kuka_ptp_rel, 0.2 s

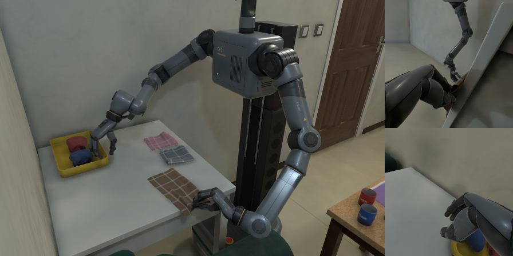R joints 49 33 -58 85 29 -61 62, 678 -51 886, 0 11 -99, 100 5 1, 26, tips 17 25 123, 25 68 125, 6 68 125, -14 68 121. L joints -5 36 -18 57 -23 81 25, 458 289 797, 64 -65 -41, 0 54 -84, 0, tips 16 -37 124, 24 -52 125, 6 -49 125, -13 -47 121. Torso joints 685. Base. Camera 861 925 1477, -46 -76 -46, -86 51 0

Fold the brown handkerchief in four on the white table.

R: PTP_REL {A1 -0.04, A2 0.06, A3 0.02, A4 0.13, A5 -0.03, A6 -0.03, A7 0.03}
R: GRIP(26.4)
L: PTP_REL {A1 -3.19, A2 2.13, A3 1.55, A4 7.37, A5 -1.81, A6 -5.32, A7 1.14}
L: GRIP(0.5)
